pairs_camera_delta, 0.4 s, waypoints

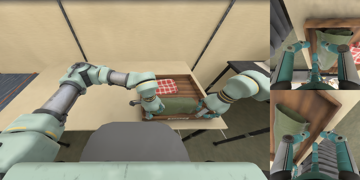R 363 129 498, -10 63 77, 0 77 -64, 34, tips 0 -26 147, 22 13 146, -21 13 146. L 102 122 505, 26 62 74, -48 -58 66, 37, tips 0 28 146, 21 -12 146, -24 -14 147. Base. Head 0 50. Camera 532, 0 -64 -77

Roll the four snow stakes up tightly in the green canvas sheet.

R: position x=+0 y=+0 z=-27 rotation rx=-0.1 ry=+0.0 rz=+0.0 grip=+1 thumb thumb_x=+0 thumb_y=+0 thumb_z=+0 index index_x=+0 index_y=+0 index_z=+0 middle middle_x=+0 middle_y=+0 middle_z=+0 | L: position x=+1 y=+9 z=-29 rotation rx=-0.1 ry=+0.0 rz=+0.0 grip=+4 thumb thumb_x=+0 thumb_y=+0 thumb_z=+0 index index_x=+4 index_y=-3 index_z=+1 middle middle_x=-1 middle_y=+0 middle_z=+0 | base forward=+0 left=+0 turn_left=+0.0
